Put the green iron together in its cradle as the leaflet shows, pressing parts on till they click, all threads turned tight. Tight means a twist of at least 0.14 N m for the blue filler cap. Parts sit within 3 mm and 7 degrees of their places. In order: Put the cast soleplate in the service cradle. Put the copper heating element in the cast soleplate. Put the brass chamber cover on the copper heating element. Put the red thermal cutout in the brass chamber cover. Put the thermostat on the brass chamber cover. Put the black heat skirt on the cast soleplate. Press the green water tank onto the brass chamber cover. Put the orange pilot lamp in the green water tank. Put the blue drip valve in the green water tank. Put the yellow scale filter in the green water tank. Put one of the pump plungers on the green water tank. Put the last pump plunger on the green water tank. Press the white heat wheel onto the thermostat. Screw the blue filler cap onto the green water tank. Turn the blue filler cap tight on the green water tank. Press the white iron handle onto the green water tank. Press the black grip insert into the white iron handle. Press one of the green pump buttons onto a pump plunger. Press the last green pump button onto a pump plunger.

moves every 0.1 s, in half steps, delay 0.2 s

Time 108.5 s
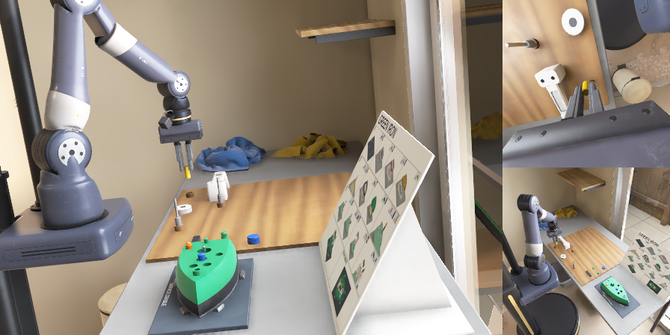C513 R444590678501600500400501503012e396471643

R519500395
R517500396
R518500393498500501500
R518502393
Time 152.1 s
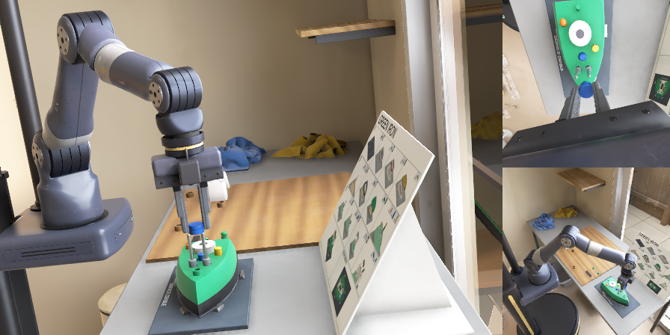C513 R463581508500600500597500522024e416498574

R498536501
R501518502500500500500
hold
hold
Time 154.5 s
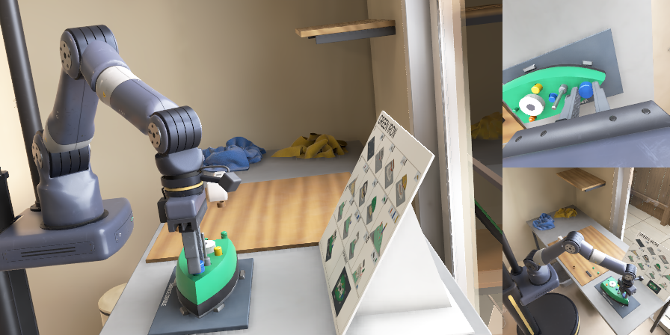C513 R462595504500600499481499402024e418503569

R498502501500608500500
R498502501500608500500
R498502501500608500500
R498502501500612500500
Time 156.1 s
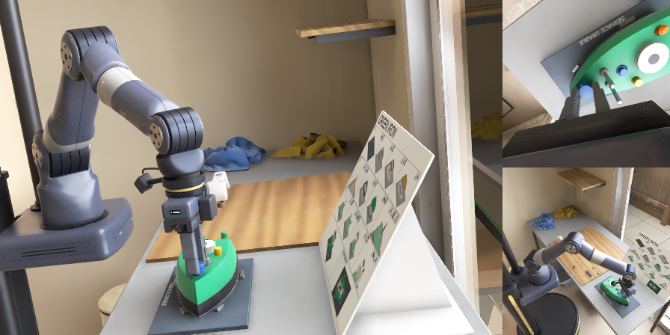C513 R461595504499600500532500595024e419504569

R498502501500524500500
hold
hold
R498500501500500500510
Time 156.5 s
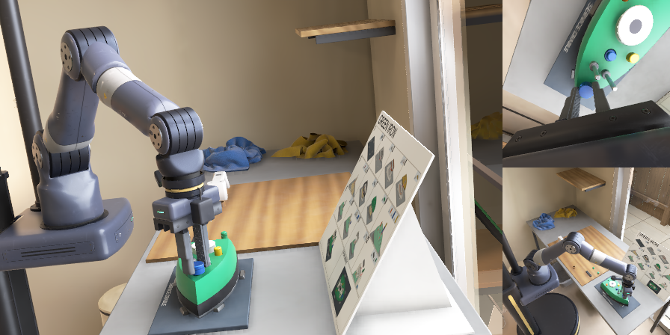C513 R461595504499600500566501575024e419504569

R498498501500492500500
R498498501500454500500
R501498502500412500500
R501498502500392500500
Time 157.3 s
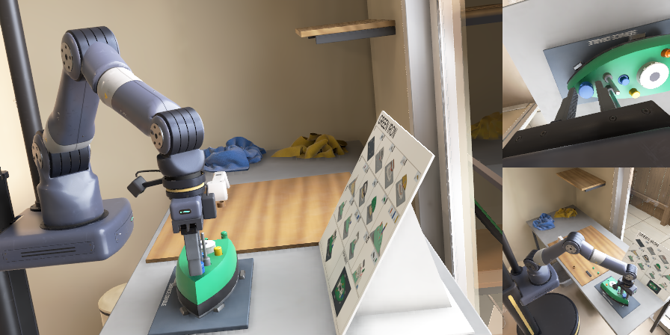C513 R461595504498600500486500599034e419504569

R498498501499390498500
R499500503500392500500
R501500502500392500500
R500498500500390500500
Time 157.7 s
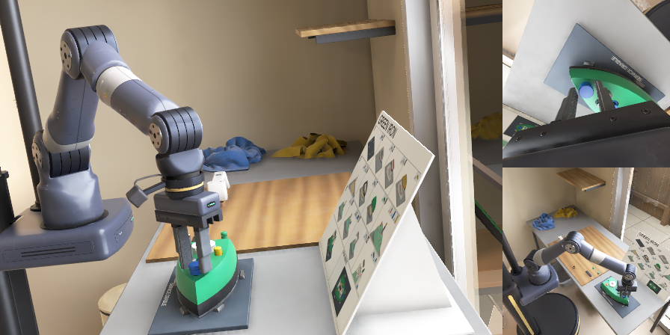C513 R461595504499600499418500557034e418504569

R498498501500392500500
R498500501500390500500
R499498503500390500500
R499498503500390500500
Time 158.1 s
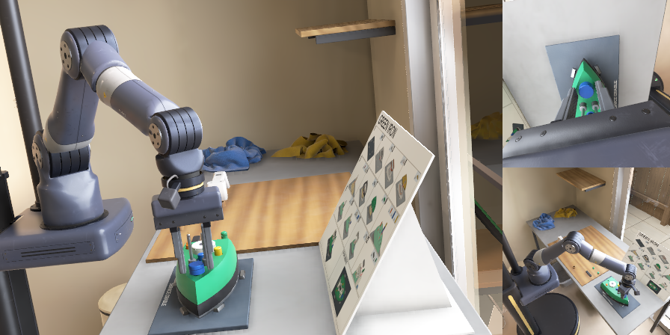C513 R462595504500600499402499478034e418504569

R498498501500390500500
R498500501500392500500
R498498501500398500479
R499498503500434500500
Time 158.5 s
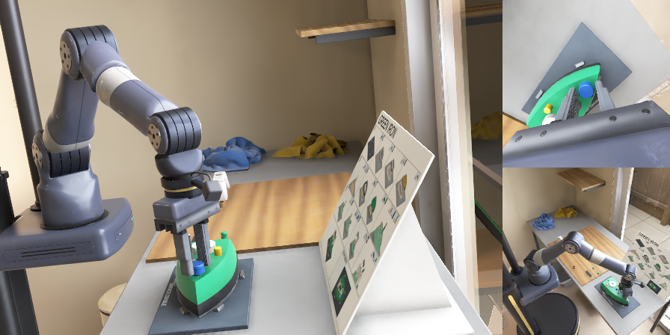C513 R461595504500600499450500413034e418504569

hold
hold
R500500500499508498500
R500500500499546498500
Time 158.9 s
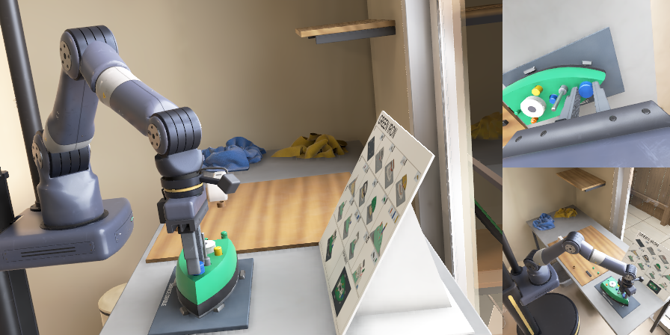C513 R461595504500600500487500401025e418504569

R500502500498588501500
R500502500498606501500
R498502501500610500500
R498502501500612500500
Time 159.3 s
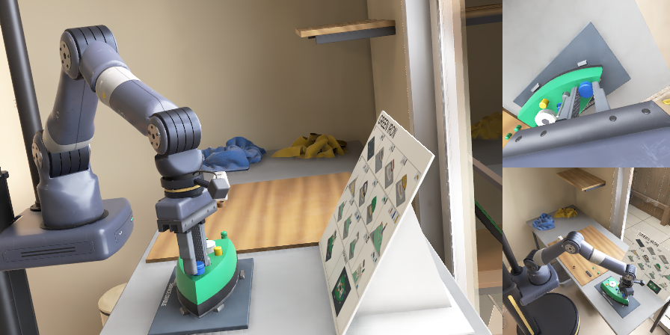C513 R461595504500600499446500416025e418504569

R498502501500610500500
R498502501500608500500
R498502501501608502500
R498502501501608502500
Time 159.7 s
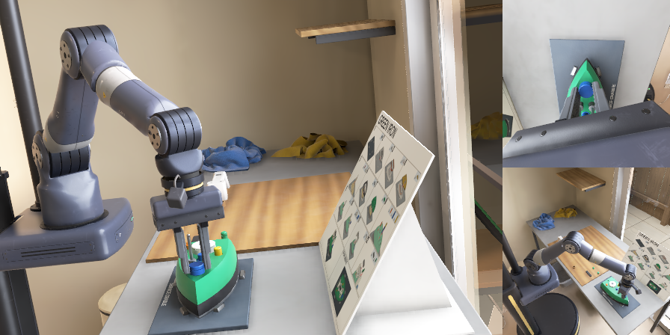C513 R462595504500600499401500483025e418503569

R498502501500608500500
R498502501500612500500
R498502501501610502500
R498502501501608502500
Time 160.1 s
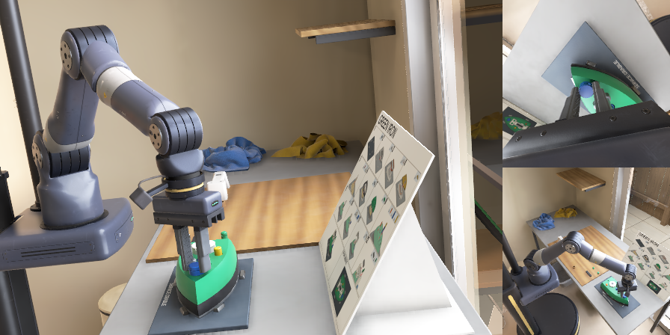C513 R462596504500600499415500552025e418504569

R498502501500608500500
R498502501500608500500
R498502501503610501500
R498502501502610499500
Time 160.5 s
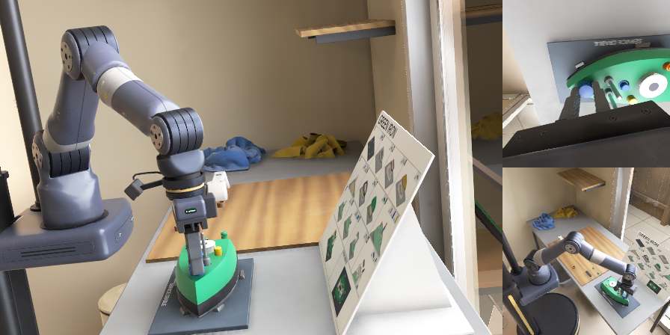C513 R462596504499600499491501600025e419504569

R499502503500604500500
R499502503500564500500
R499502503502522499500
hold
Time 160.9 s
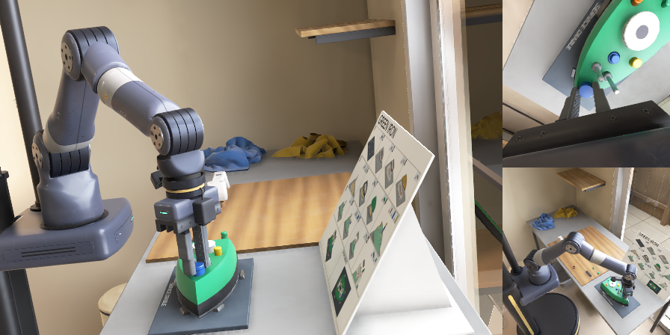C513 R462596504499600499563501578025e419504569

hold
R498500501500500500510
R498500501500494500509
R499498503502456499500
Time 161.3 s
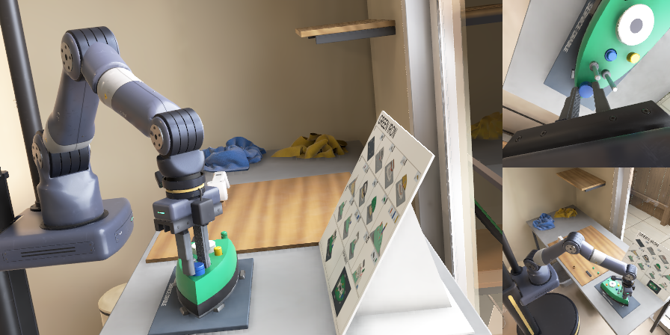C513 R462596504499600500566501575025e419504569

R499498503502418499500
R498498501500400500500
R498498501500398500500
R500498500500400500500
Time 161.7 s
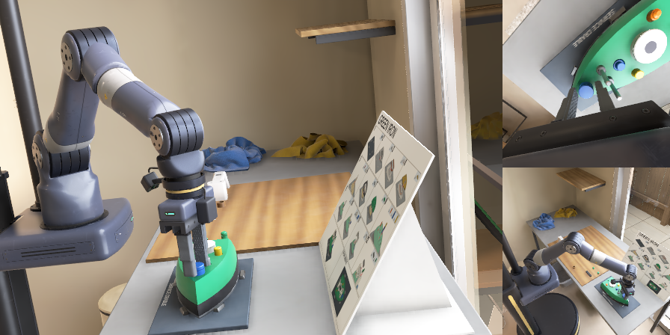C513 R461596504499600500530500595034e419504569

R500498500500398500500
R499498503500400500500
R499498503500398500500
R498498501500398500500
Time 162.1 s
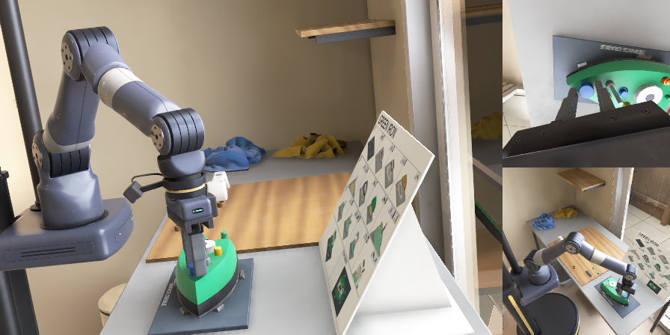C513 R461596504498600499463500593034e419504569

R498500501500400500500
R498500501500398500500
R498498501500398500500
R500498500500398500500
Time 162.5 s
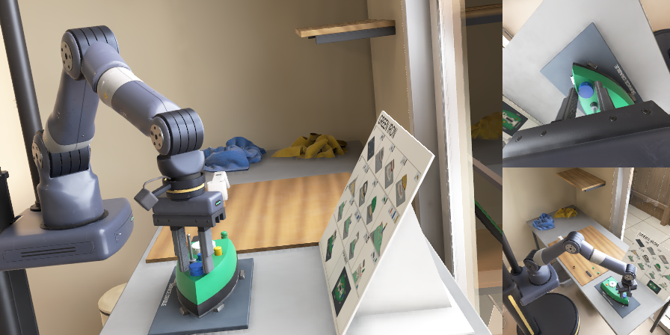C513 R461596504499600499405499532034e419504569

R501498502500400500500
R499498503500398500500
R498498501500398500500
R498498501500398500500
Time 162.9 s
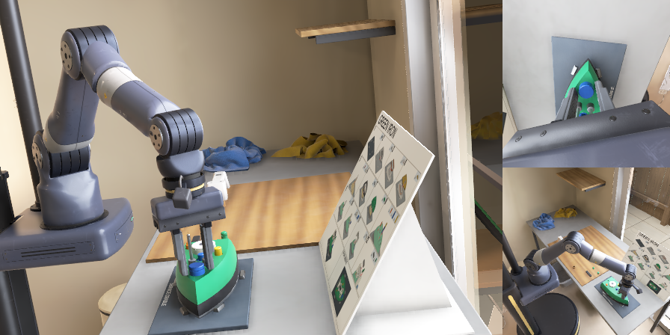C513 R462596504499600498410499457034e418504569

R500500500500406500480
R500498500500440500500
R499498503500478500500
R498498501
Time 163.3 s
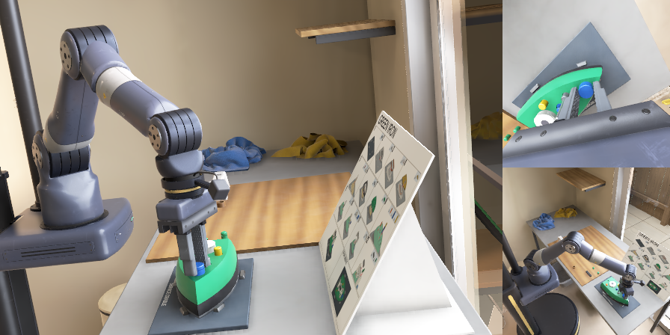C513 R462596504500600499460499408025e418504569

R498498501500508500500
R498500501500544500500
R498502501500580500500
R498502501500594500500
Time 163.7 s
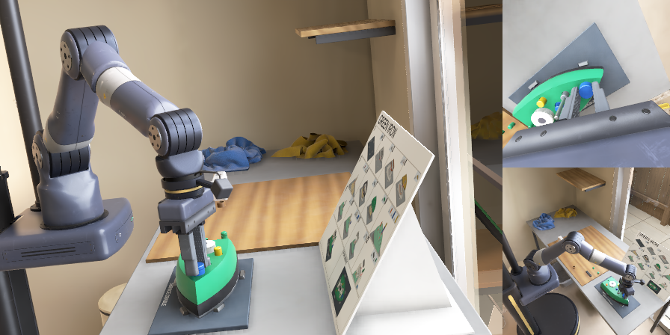C513 R462596504500600499462499408024e418504569

R498502501500598500500
R498502501500598500500
R499502503500598500500
R499502503500598500500
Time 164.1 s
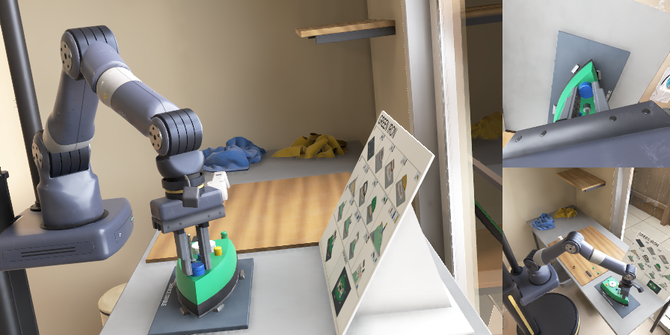C513 R462596504500600499409499459024e418504569

R499502503500598500500
R499502503500598500500
R499502503500600500500
R499502503500600500500
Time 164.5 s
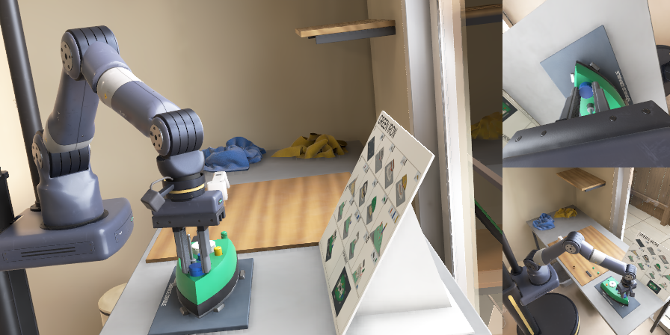C513 R461596504499600499405499533024e419504569

R499500503500600500500
R499500503500596500500
R499500503500596500500
R499500503500580500500
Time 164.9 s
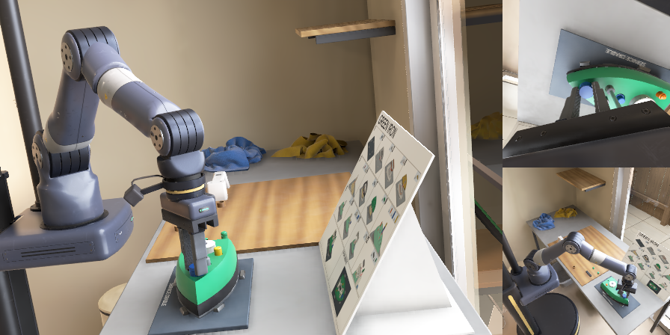C513 R461596504498600499446500584024e419504569

R501500502500562500500
R501500502500556500500
R501500502500550500500
R500500500500532500500
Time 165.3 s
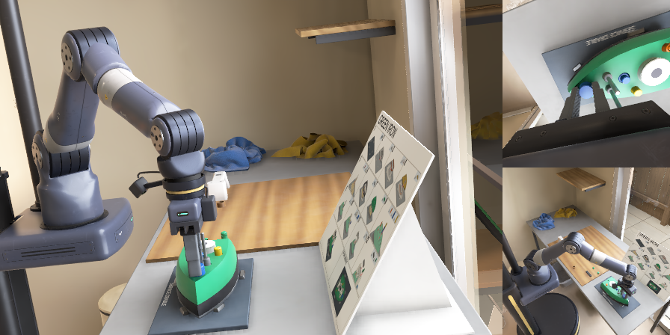C513 R461596504498600500509500600024e419504569

hold
hold
R500500500500502500510
R500500500500502500509
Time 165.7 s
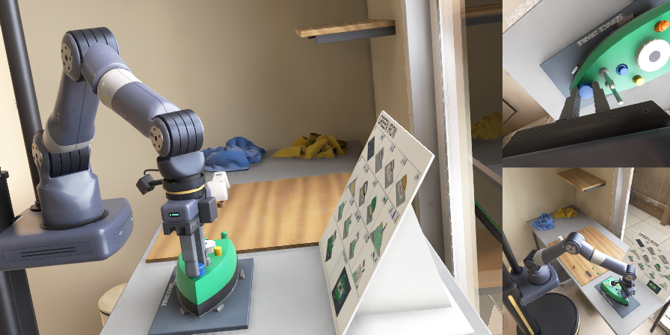C513 R461596504499600500527500596024e419505569

hold
R499498503
R499496503
R498484501
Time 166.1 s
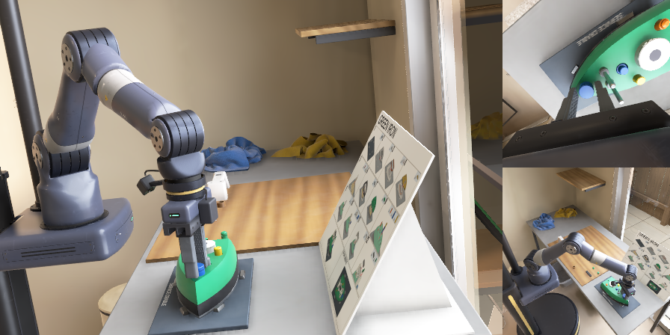C513 R462597504499600500528500596033e419505568

R498466501
R498442505
R499426514500496500509
R499440541500488500500
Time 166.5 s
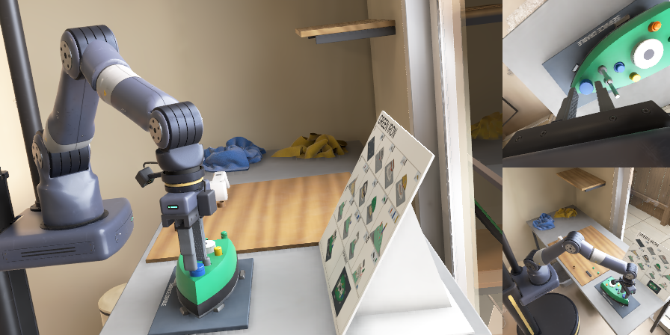C513 R461591505499600500528500596033e418504569

R500460568500480500500
R501478590500474500500
R499494600500472500500
R500500606500472500500
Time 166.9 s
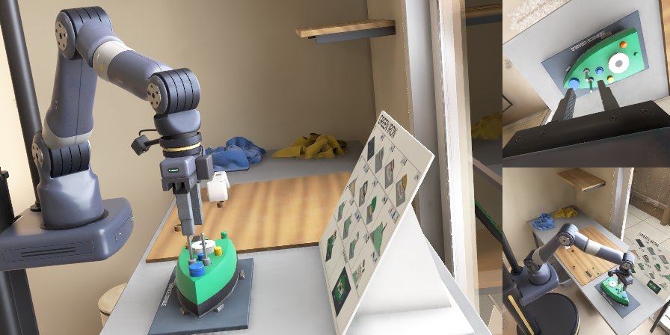C513 R462581513499600500520500598042e415494577

R500498606500470500500
R500498606502470499500
R500498606502470499500
R502498606501470502500
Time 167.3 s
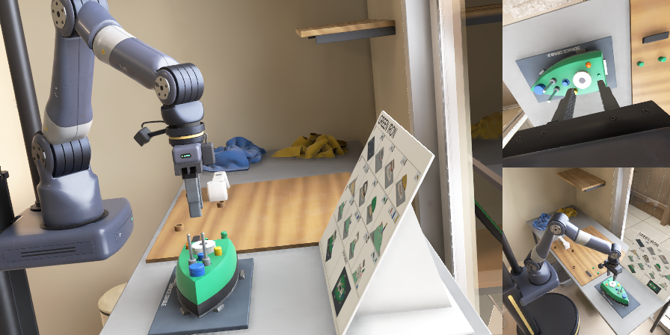C513 R462580538499600499495501600042e412483592

R501498604501470502500
R499500605502470499500
R499500605502470499500
R501500604502470499500
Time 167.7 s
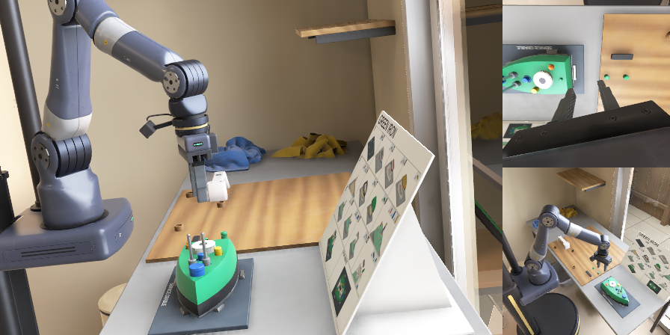C513 R462580562499600499472501596042e408477605

R501498604502470499500
R499498605502472499500
R501500604500472500500
R501500604501470502500
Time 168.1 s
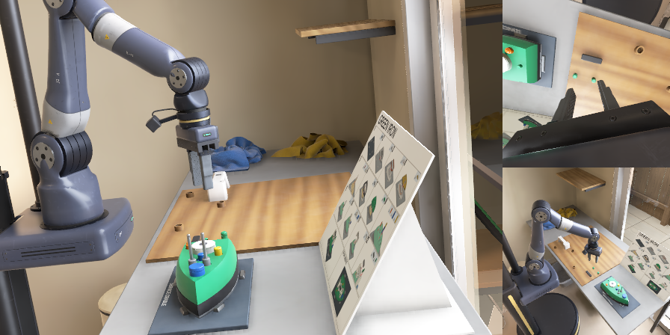C513 R462580585499600499450500587042e402472616

R502498606503470501500
R501498604502470499500
R501500604502470499500
R501500604502470499500
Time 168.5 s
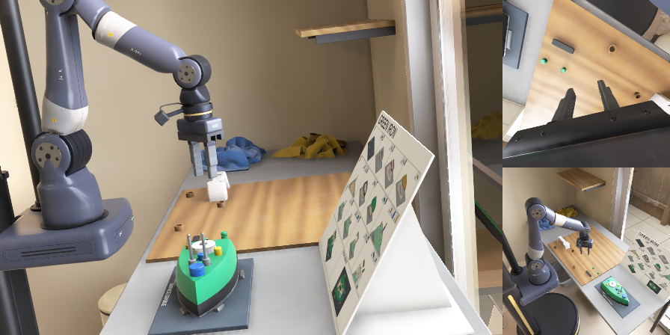C513 R462580608499600499432500573042e398471623

R502500606502470499500
R501498604503472501500
R503498603503472501500
R503500603502470499500
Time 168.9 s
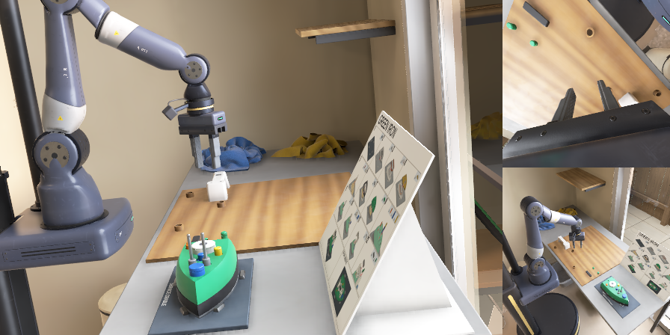C513 R462580631500600499417501556042e396470629

R503500603502470499500
R503504603503472501500
R503512603503472501500
R503530598502472499500
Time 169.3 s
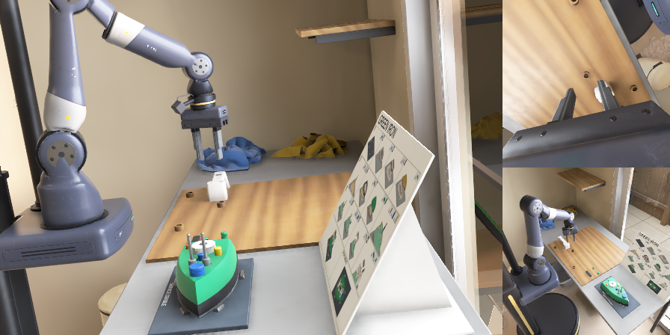C513 R463580654500600499406500535042e398470635

R503550596502472499500
R503562587502476499500
R503562578502478499500
R500546555503484501500
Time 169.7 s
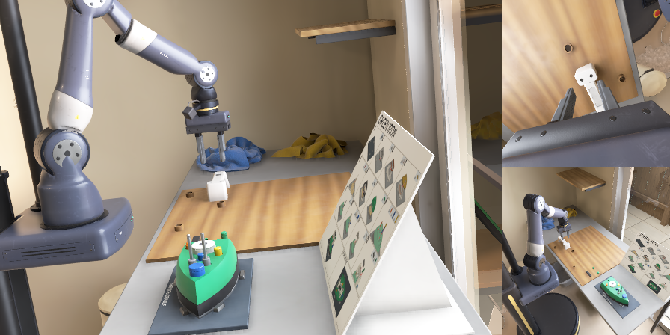C513 R463587673500600499401500517042e406474644

R501528531503492501500
R502514512502496499500
hold
hold
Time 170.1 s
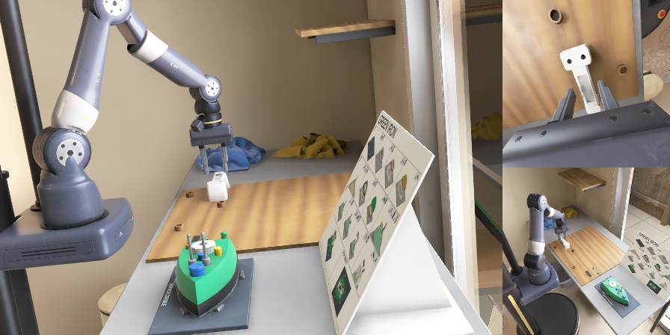C513 R463598687500600500400500504042e414479653

hold
hold
R500500496
R499500494
hold
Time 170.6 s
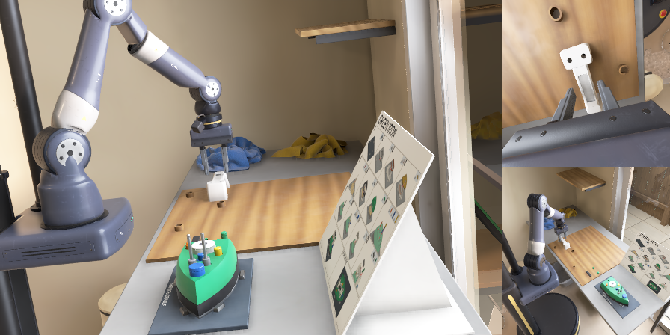C513 R463598687500600500400500504042e414479653

hold
hold
R499506498
R500516500
R500522500
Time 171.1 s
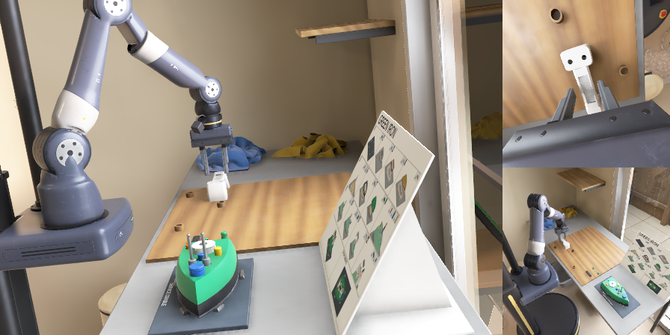C513 R463598686500600500400500504042e414479653

R499522498
R499518498
R499514498
R499508498
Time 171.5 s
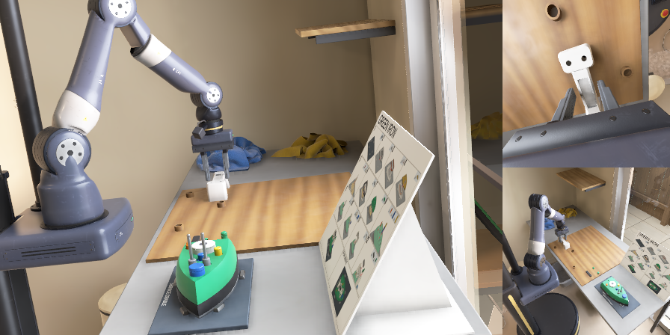C513 R464602686500600500400500504042e417481655

R499504498
hold
hold
R499500498500500500474
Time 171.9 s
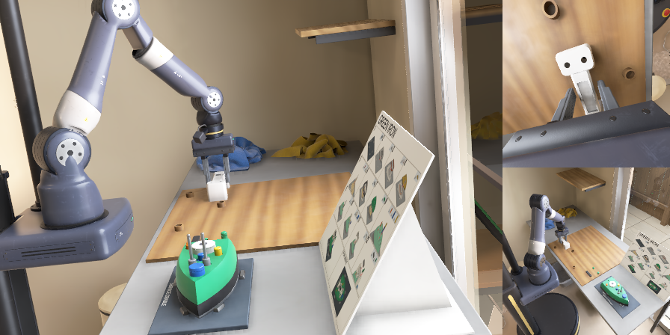C513 R464605686500600500400500504042e418482656

hold
R499498498
hold
hold
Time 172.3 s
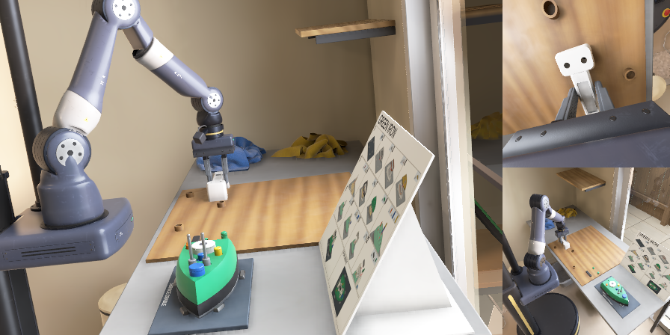C513 R464605686500600500400500504029e418482656

hold
R499496498
R498484496
R499468494
R498446476
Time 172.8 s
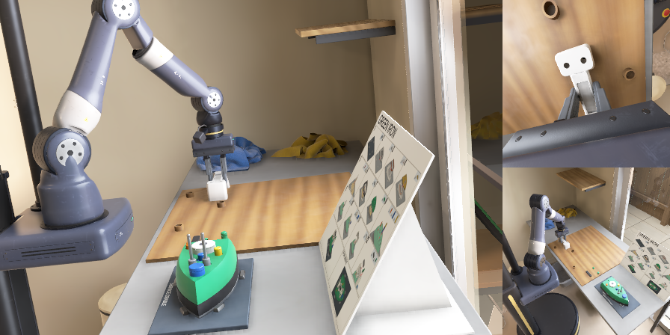C513 R463604686500600500400500504027e418482656

R498428454
R498424433
R499430421
R499434417
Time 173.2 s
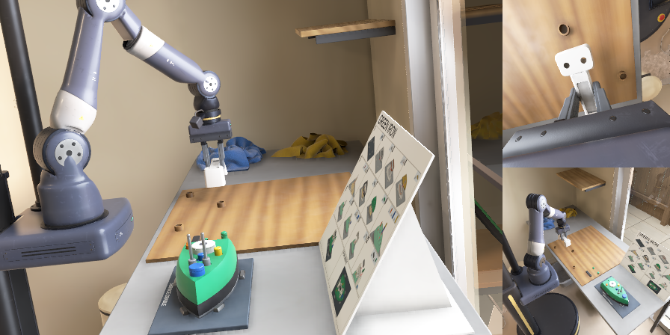C513 R463592679501600500400501504027e411477649

R498434415
R499444412
R499456405
R499478401
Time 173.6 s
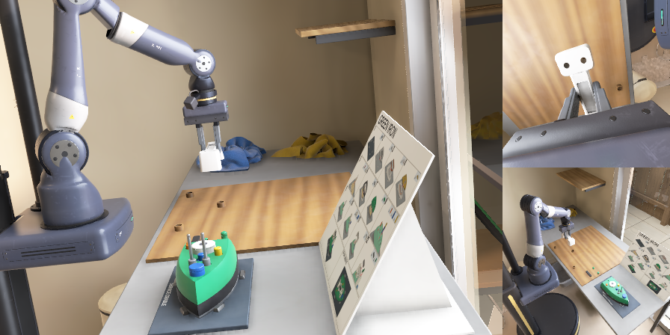C513 R463579664500600500400500504027e400471638

R499492396
R498498399
R499500396
R499502396
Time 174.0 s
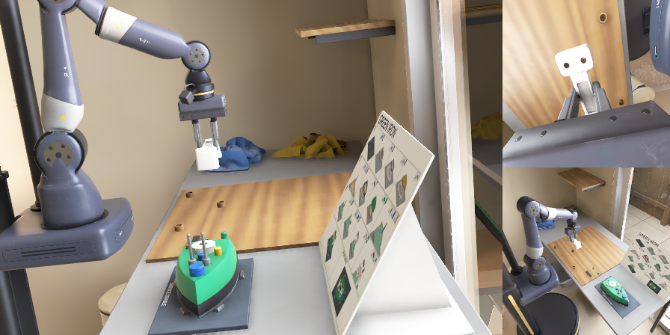C513 R463573642500600500400500504027e393469631

R499500396
R501500395
R499500396
R499500396
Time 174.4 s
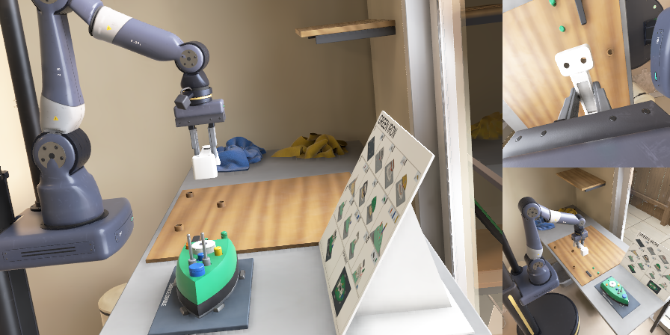C513 R463573617500600500400500504027e392469627

R499500396
R501502395
R502500397
R501500395
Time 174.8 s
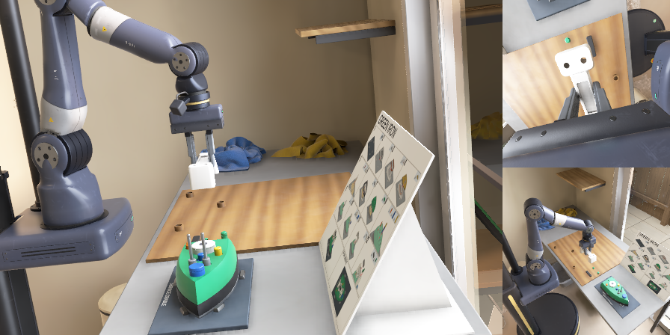C513 R462573597500600500400500504027e396470622

R500500398
R500500398
R500500398
R499500396
